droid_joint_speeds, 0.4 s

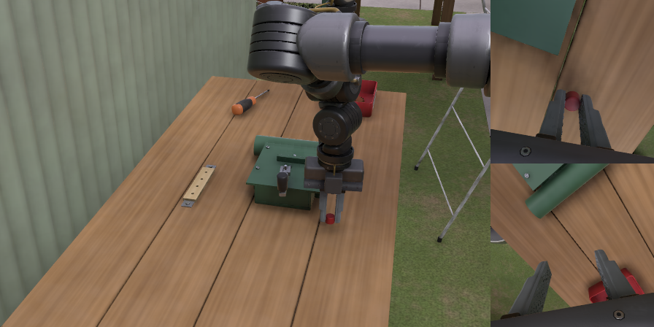R joints 109 32 -116 105 -71 12 -95, 521 -249 212, 0 0 -100, 97 -24 0, 54. L joints 89 8 -123 108 -59 -11 -66, 417 91 31, 1 0 -100, -96 -29 -1, 18. Torso joints 800. Base. Camera 145 1076 721, 37 -79 -49, -91 -42 -1

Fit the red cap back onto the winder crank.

[0.00, 0.00, 0.00, 0.00, 0.00, 0.00, 0.00, 0.51, 0.38, 0.07, 0.24, 0.32, -0.20, 0.30, 0.25, 0.99, 0.000, 0.000, 0.000, 0.000]
